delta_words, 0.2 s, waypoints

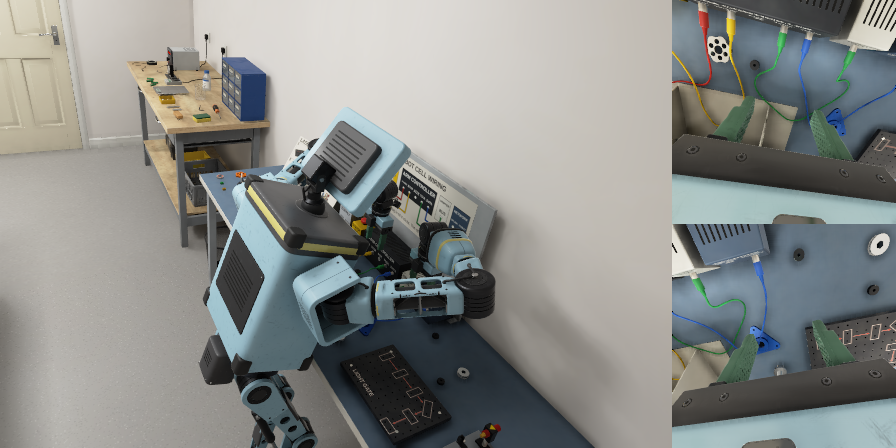R 385 947 1222, 1 100 0, 48 0 -88, 69. L 256 947 1471, 0 100 2, 47 2 -88, 70. Base. Camera 1156, 6 52 85, 99 -12 0

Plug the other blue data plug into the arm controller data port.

R left 12 up 33 near 22 cw 1 L left 22 up 32 near 2 cw 1 B500500500
